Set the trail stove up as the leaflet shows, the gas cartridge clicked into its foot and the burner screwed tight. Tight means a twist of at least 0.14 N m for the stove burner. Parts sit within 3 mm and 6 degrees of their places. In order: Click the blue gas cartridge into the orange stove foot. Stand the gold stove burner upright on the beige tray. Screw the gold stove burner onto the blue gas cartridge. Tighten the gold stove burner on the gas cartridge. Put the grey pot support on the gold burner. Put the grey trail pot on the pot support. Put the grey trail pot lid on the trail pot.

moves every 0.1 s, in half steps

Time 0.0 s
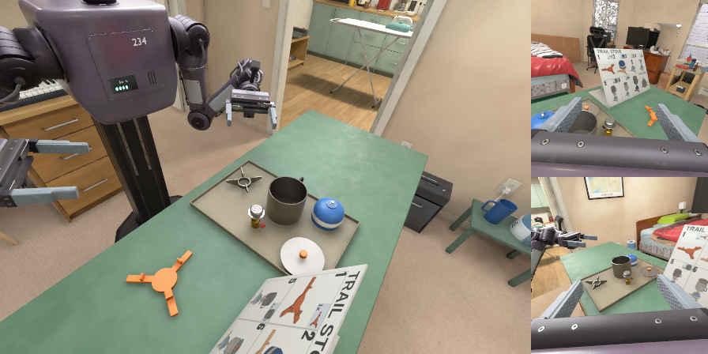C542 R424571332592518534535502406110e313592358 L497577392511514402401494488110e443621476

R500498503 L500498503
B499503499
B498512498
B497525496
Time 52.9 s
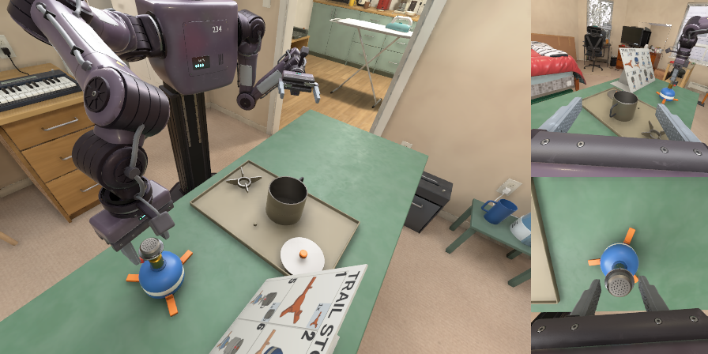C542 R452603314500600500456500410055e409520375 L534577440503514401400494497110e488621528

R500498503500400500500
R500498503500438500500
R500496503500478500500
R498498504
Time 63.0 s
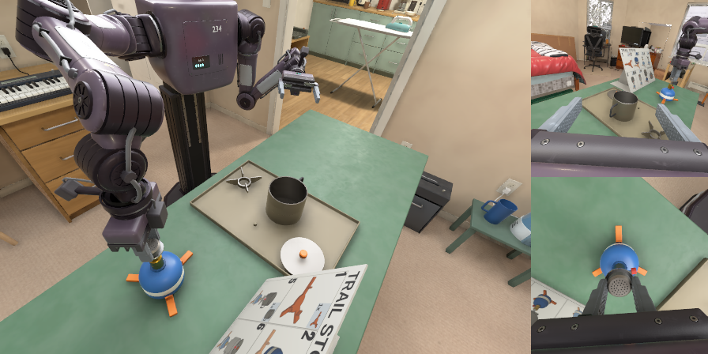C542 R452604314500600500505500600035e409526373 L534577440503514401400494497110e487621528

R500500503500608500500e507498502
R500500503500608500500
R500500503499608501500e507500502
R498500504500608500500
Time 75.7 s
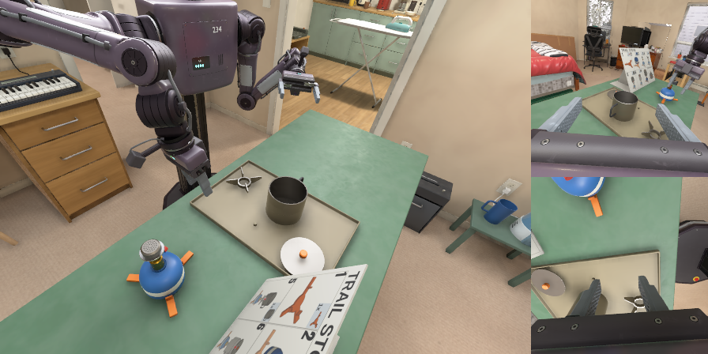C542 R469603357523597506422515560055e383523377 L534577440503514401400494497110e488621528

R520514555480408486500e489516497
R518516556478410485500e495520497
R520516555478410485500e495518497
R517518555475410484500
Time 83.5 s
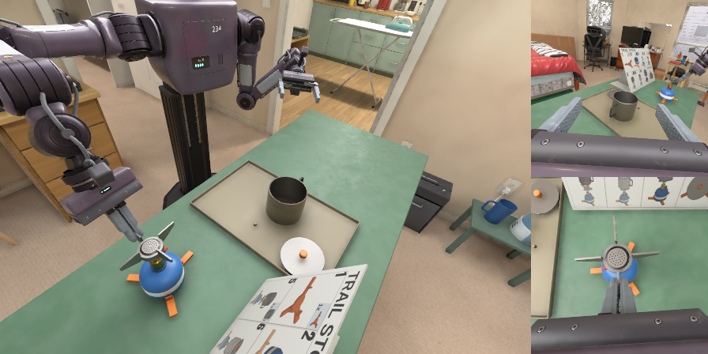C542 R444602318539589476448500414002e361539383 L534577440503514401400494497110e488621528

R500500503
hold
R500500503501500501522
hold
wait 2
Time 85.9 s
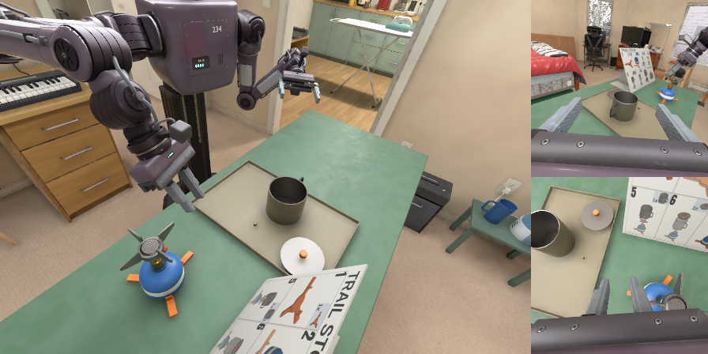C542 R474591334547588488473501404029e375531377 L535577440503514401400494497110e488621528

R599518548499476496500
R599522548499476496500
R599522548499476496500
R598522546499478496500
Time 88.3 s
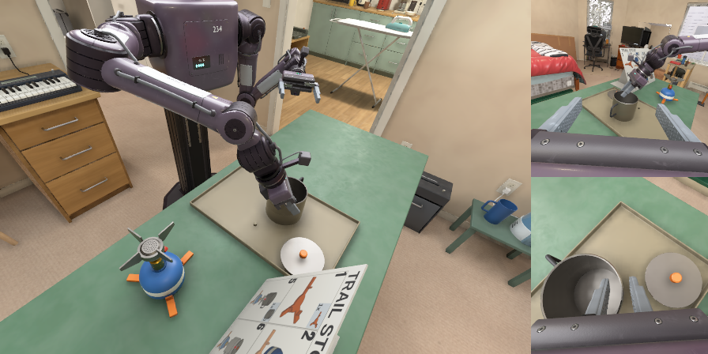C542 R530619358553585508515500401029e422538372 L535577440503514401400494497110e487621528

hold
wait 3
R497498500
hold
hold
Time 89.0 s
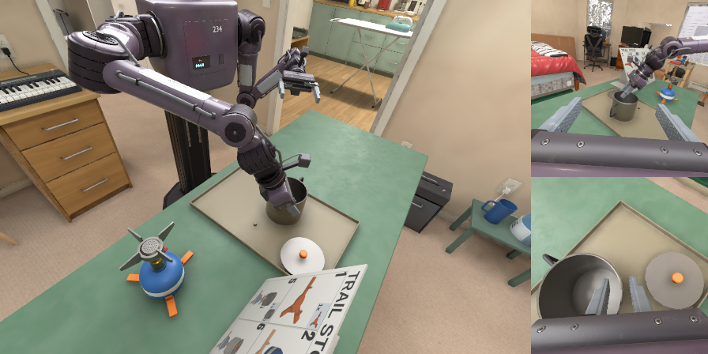C542 R530620358553584508515500401029e423539372 L535577440503514401400494497110e487621528

hold
R499498501500500500471
hold
hold
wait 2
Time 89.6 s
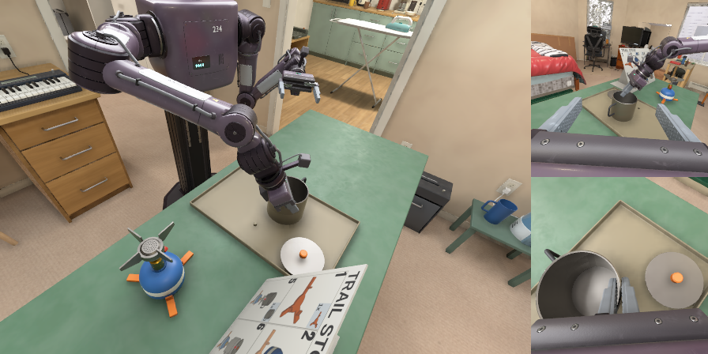C542 R530620358553584508515500401006e423539372 L535577440503514401400494497110e487621528

hold
R499488501
R499468501
R492442497500506500500
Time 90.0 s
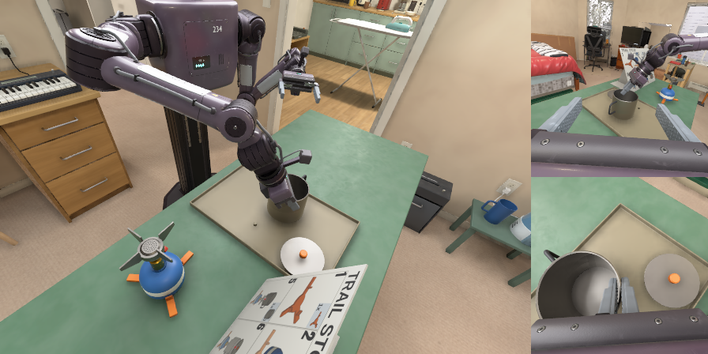C542 R530615357553585507514500401006e422537373 L535577440503514401400494497110e487621528

R481422490500518500500
R463420480500528500500
R446428470500534500500
R433438461500536500500
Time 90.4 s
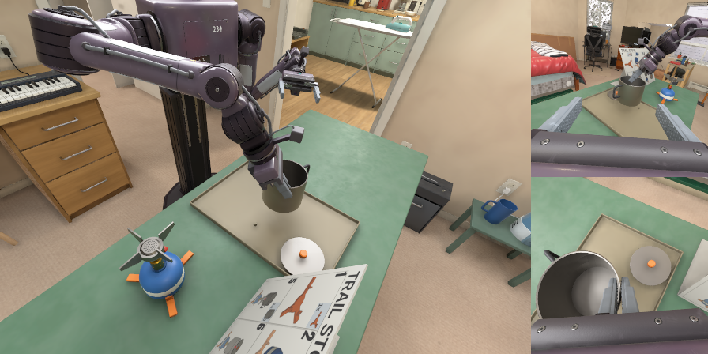C542 R521599352553584495492499400006e412531372 L535577440503514401400494497110e487621528

R427446458501538499500
R424452458501538499500e442480504
R422454457500536500500e444482507
R420456456500536500500
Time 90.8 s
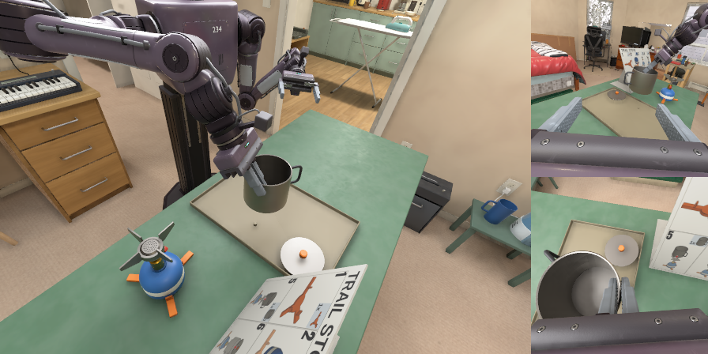C542 R504589342550584480464500407006e398527372 L535577440502514401400494497110e488621528

R420460456501538501500
R419462457501538501500
R417464456500536500500
R416466454500536500500
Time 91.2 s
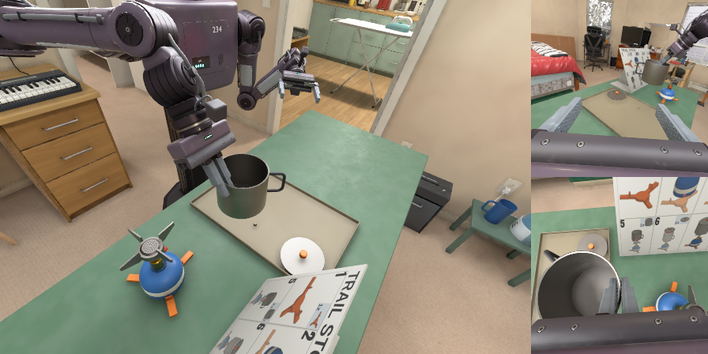C542 R486581332543584468439500420006e386527374 L535577440503514401400494497110e488621528

R416468454500538500500
R415468456500538500500e470494511
R415472456499538501500
R415474456499538501500
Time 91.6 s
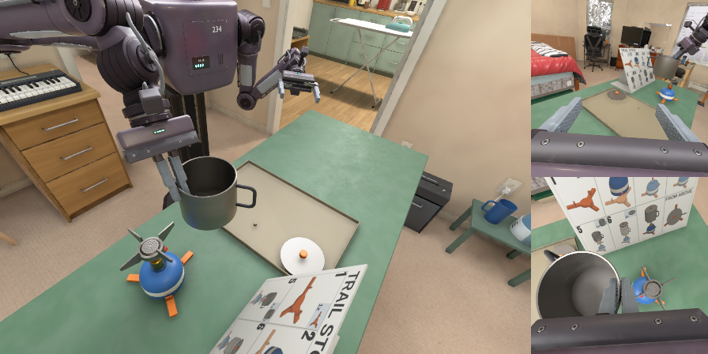C542 R469576323533584458421500438006e378527377 L534577440503514401400494497110e488621528

R413478457500538500500
R413480457500536500500
R413486457500536500500e482490510
R424496463500534500500e485488511
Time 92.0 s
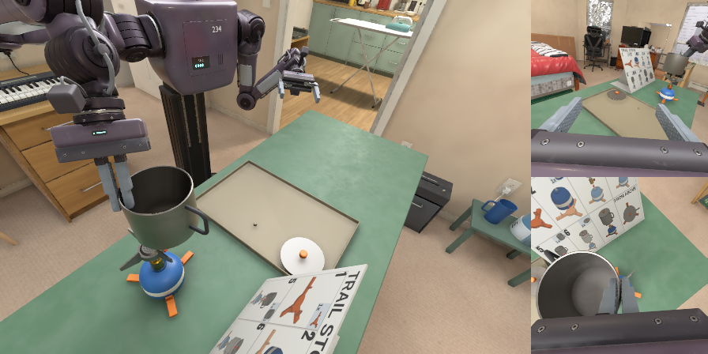C542 R448572311518584450406500466006e372527379 L534577440503514401400494497110e488621528

R439510471500528500500
R461516484500518500500
R485508495500508500500
hold
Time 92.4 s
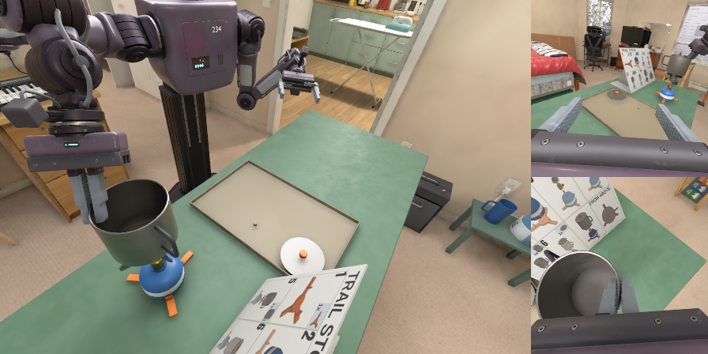C542 R441575307512585448403500477006e370528380 L534577440503514401400494497110e488621528

R501496504
hold
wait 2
R501496504
hold
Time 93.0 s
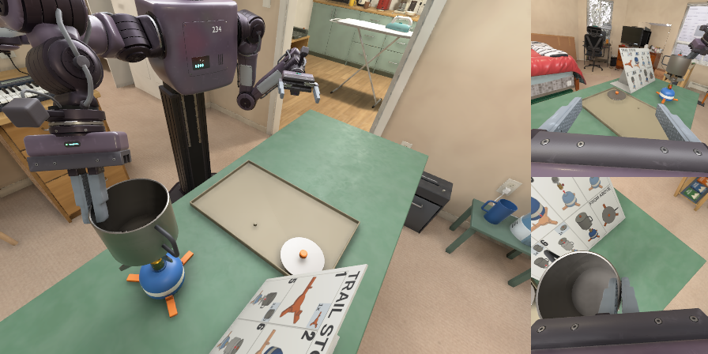C542 R441575308512585448403500477006e370528380 L534577440503514401400494497110e488621528

hold
hold
R500512503499494499500
R499524501499488499500
R497522503
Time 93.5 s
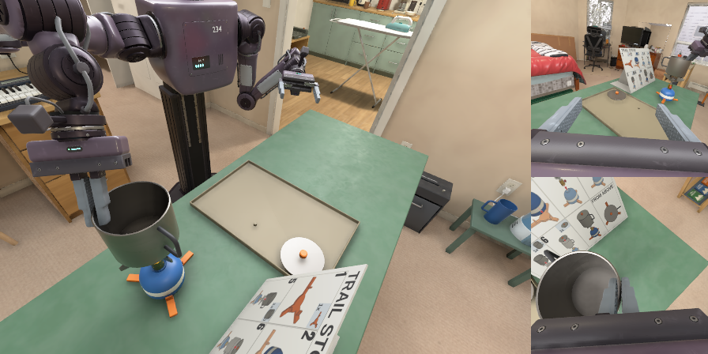C542 R441578307515584448404500472006e368530381 L535577440503514401400494497110e488621528

R498510504
R501504504500498500500
R501504504
R500502503
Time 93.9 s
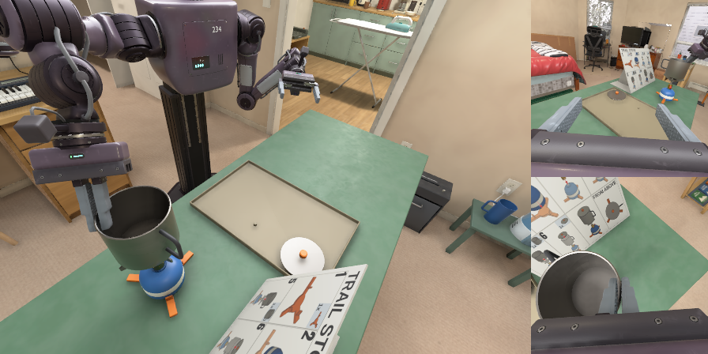C542 R441580308516584449404500471006e368531381 L535577440503514401400494497110e488621528

hold
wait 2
R501498504500500500523
hold
hold
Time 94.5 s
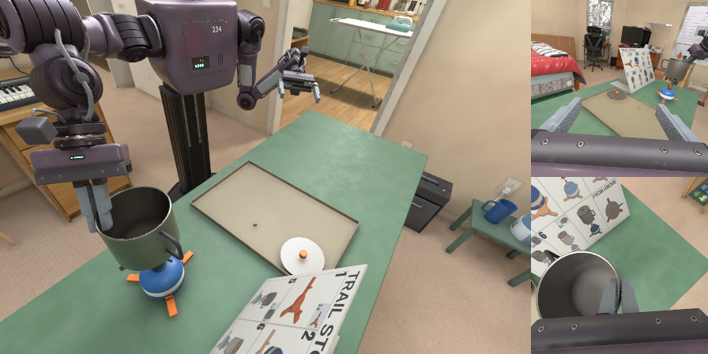C542 R441580308516585449404500471006e368531381 L534577440503514401400494497110e488621528

hold
hold
hold
hold
hold
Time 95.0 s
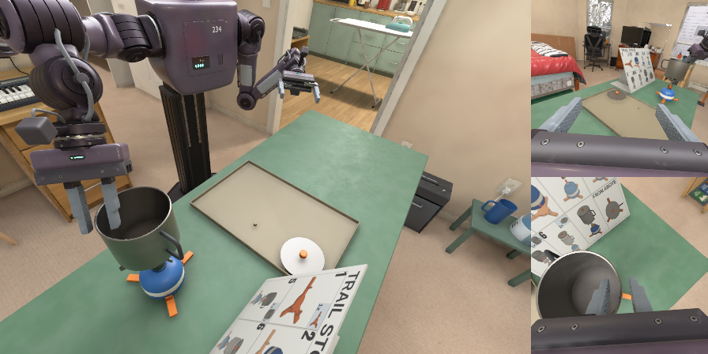C542 R441580308516585449404500471029e368531381 L534577440503514401400494497110e488621528

R498466510499500501511
R502438517
R535436527499492499500
R572452532499484499500e539452495
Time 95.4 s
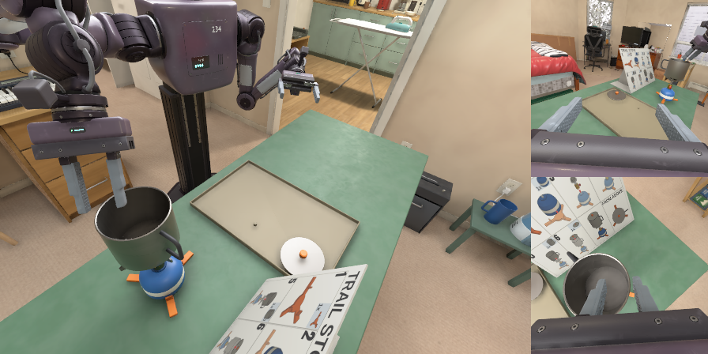C542 R443571311517584449405500468039e369528381 L534577440503514401400494497110e488621528

R596470532500482500500
R605486530499482499500
R606502529499482499500
R605506527499482499500
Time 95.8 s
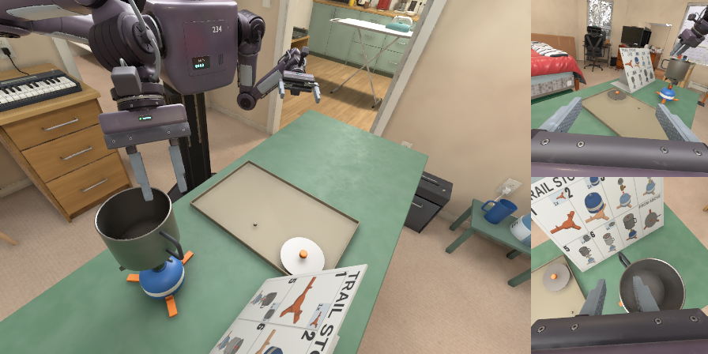C542 R469568317525584451411500454040e382519378 L535577440503514401400494497110e488621528

R603512526499482499500e569480490
R603518526499482499500
R602522527499480499500
R601528525499480499500
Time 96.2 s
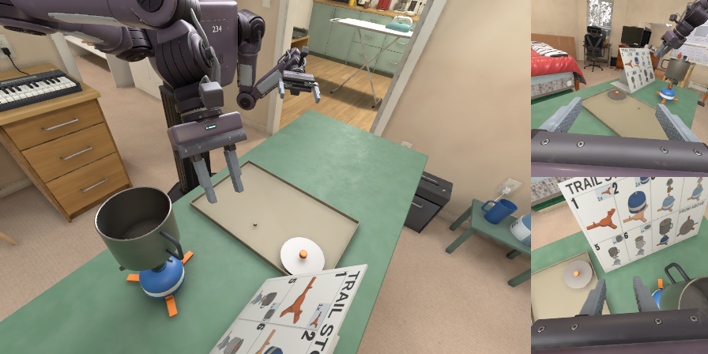C542 R489572322531583455417500443040e397517376 L535577440503514401400494497110e487621528

R598536525497482497500
R594542524497482497500
R589548522499482499500
R587554522499482499500
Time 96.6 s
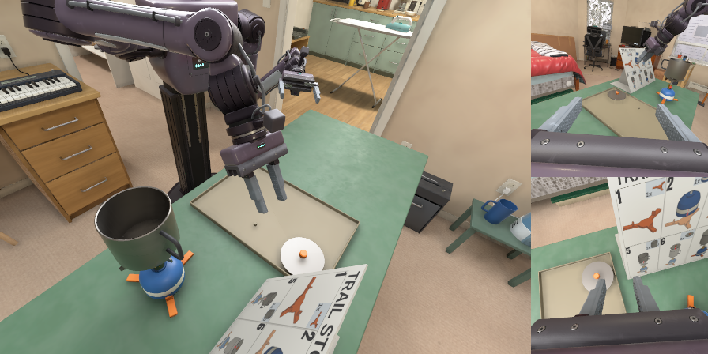C542 R512583327539583459427501431040e412520375 L535577440503514401400494497110e487621528

R580564520497482497500
R573572518497482497500
R562580515499482499500
R552588513499480499500
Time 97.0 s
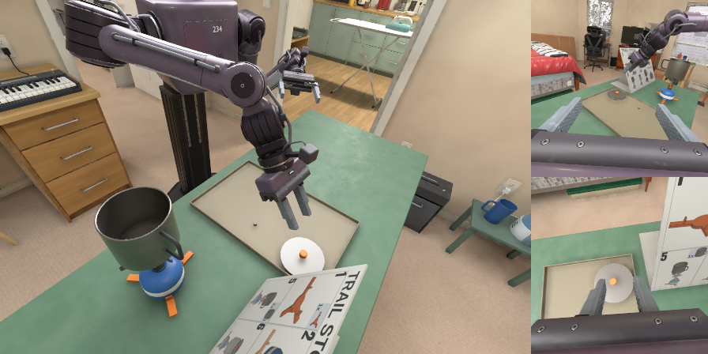C542 R528600330545582464437501422040e425527375 L535577440503514401400494497110e487621528

R539592511497482497500
R525590507497484497500
R512578505499486499500
R504562502499488499500
